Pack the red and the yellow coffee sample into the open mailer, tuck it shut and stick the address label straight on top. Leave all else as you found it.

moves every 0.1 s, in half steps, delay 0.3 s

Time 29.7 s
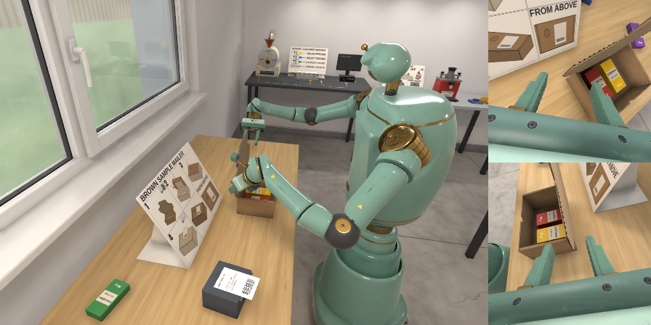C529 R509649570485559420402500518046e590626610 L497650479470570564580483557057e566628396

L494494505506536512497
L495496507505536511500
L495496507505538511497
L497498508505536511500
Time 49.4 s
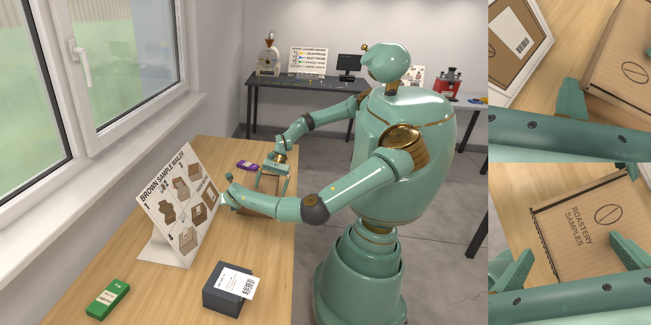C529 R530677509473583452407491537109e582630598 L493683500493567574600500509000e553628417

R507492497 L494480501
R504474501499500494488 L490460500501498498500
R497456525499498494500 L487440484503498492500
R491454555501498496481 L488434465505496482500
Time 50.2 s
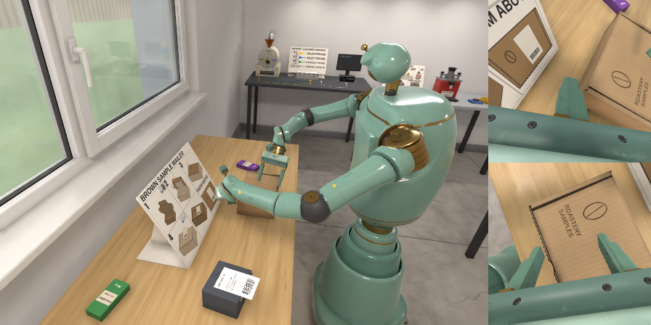C529 R529669517476584452407494536078e582625602 L490671495497565576599491512000e551623414

R481486604505498493500 L499474424512492465500e506502492
R482488599505496493484 L501476425512492465500e504510501
R482490595503496495500 L504480425512490465500e503510502
R484490586502498497494 L505480426512490465500e502504504
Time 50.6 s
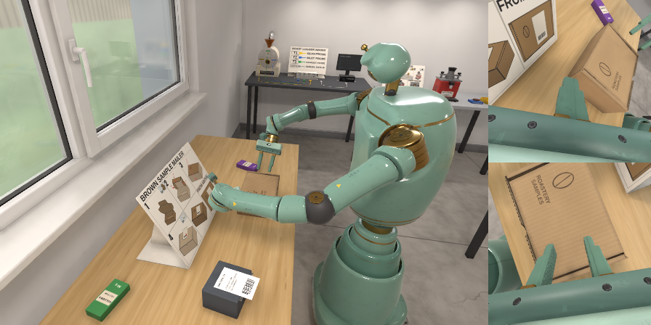C529 R525666538480586453406497534041e588619613 L489665479507558581592465517000e552620409

R489492568502500497500 L507482424510488465500e502504501
R492494546502500497500 L508486425510484465510e503506495
R497496522 L511488425510482465507e508506489
L514490427508482467500e510506485
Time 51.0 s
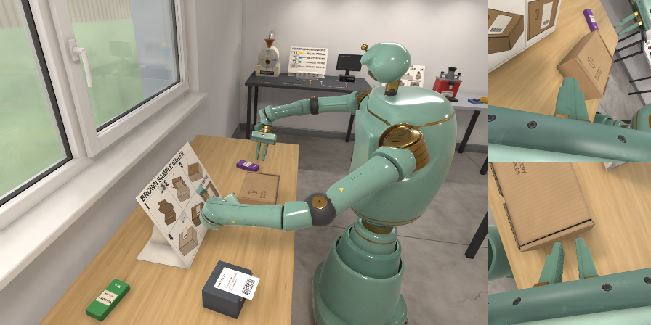C529 R521663557484588454405500532019e593614618 L490660463514548586579442520000e553621409

L517494427507480469500e515510479
L516496428507478469505e521512473
L519498428506478470500e526514469
L519500430505478472504e530516467
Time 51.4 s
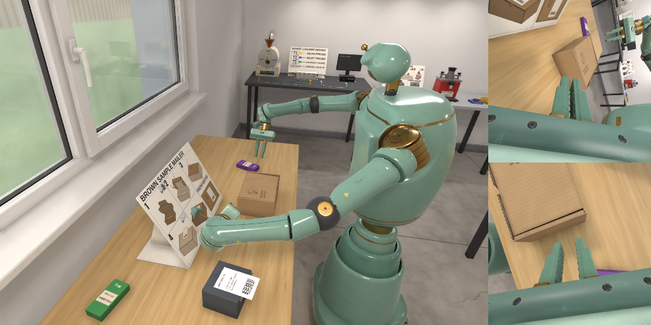C529 R520663562485588455405500532019e593613619 L491658447513539591559423525004e555622406

L522502430505476472500e537518465
L524504431505474472503e542522464
L525506432502472472500e547522464
L524508434501472474504e549522468
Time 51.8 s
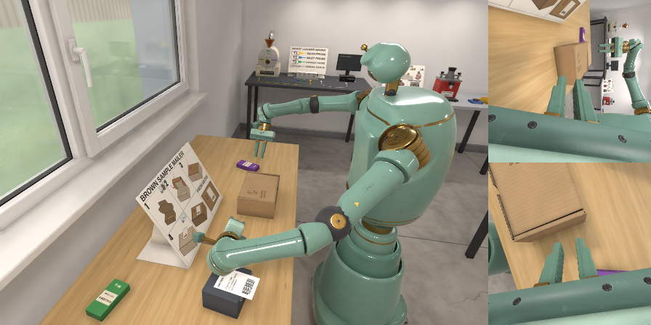C529 R520663562485588455405500532019e593613619 L495658432505534594536412530012e560625399

L526510435502472477500e548522470
L527512436500472476504e549520471
L529514435500472476500e551516472
L529514435500472476504e547514474
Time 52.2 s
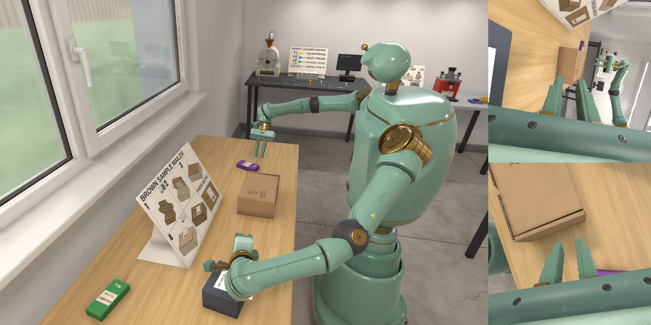C529 R521663562485588455405500532019e593613619 L500659417492532594511406533019e570630392

L529514435500470476500e548510473
L529514435500470476504
L529514435500472476500
L529516435500472476504
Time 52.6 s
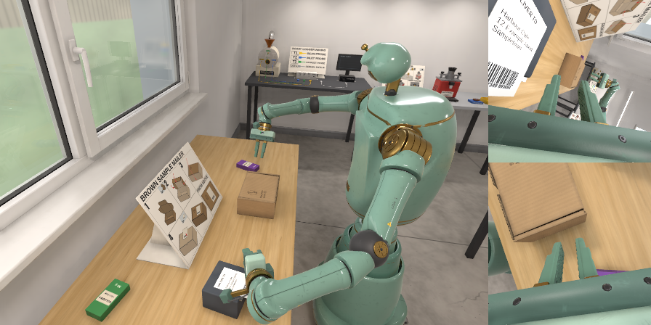C529 R521663562485588455405500532019e593613619 L506663403478535591487407533027e581634386

L527516436497472476500
L527518441497472476503
L519524455499472477500
L509530472499476480500
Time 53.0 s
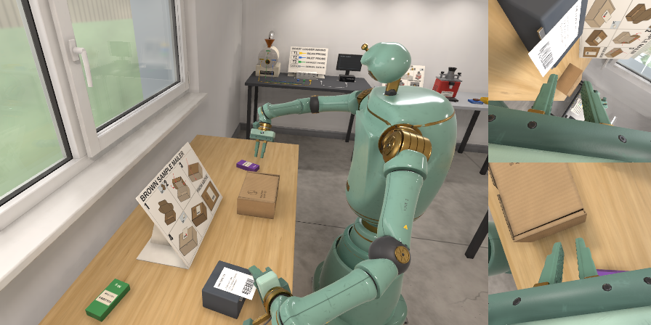C529 R520663562485588455405500532019e593613619 L511666389466541585463411528035e591633380

L496526499498486489500
L489522519
L492512519
hold
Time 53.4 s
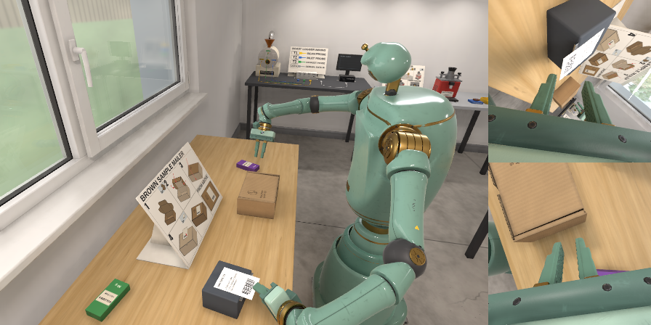C529 R521663562485588455405500532019e593613619 L515671381458548577445419521038e598632376

L500498500
hold
L499500502
L496504509
L492510519
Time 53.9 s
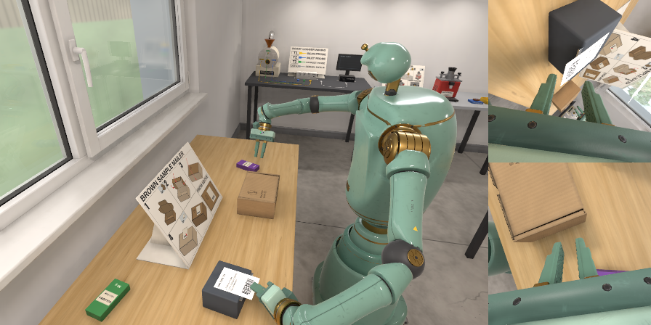C529 R520663561485588455405500532019e593613619 L513674384457548576445419521038e598633377

L489516526
L487518530
L486516527
L489510519500500500462
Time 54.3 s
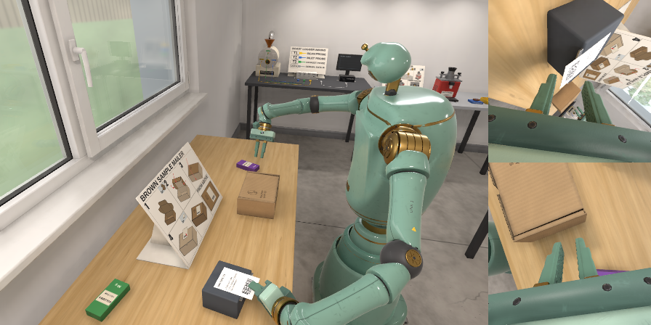C529 R520663562485588455405500532019e593613619 L512675386457548576445419521038e598634378

L492502511
L494494505
L492490504502498501500
hold
